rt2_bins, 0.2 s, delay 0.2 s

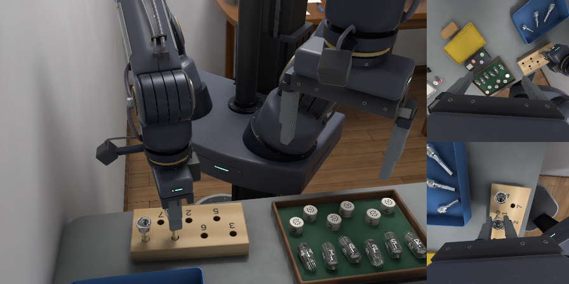R 431 128 84, 0 0 -100, -64 -76 0, 25. L 399 356 296, 0 0 -100, 0 -100 0, 110. Camera 816 463 605, -67 -45 -59, -55 83 0

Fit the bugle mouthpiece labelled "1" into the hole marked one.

0 128 127 121 128 128 128 227 128 128 128 128 128 128 0
